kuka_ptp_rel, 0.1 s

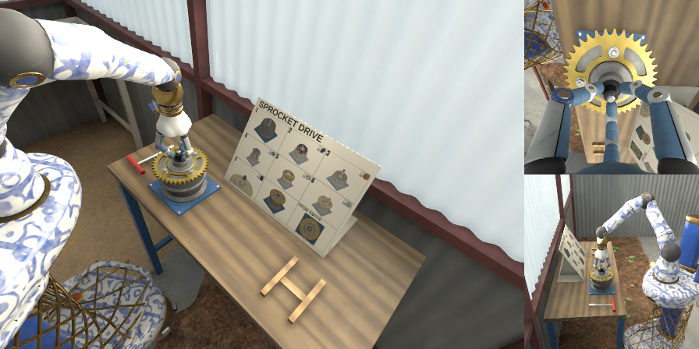R joints -76 -44 -112 116 -51 55 52, 309 -321 154, 2 0 -100, 47 -88 1, 28, tips 0 -22 147, 19 11 147, -19 11 147. Torso joints 576. Base. Camera -305 -621 756, 69 6 -72, 15 -99 7

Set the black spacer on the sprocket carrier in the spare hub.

PTP_REL {A1 0.89, A2 0.84, A3 1.36, A4 -0.30, A5 1.23, A6 1.05, A7 -0.78}
GRIP(34.2)
SET_thumb({thumb_x 0.0, thumb_y -5.2, thumb_z 0.0})
SET_index({index_x 5.4, index_y 2.9, index_z 0.0})
SET_middle({middle_x -4.8, middle_y 2.0, middle_z 0.0})
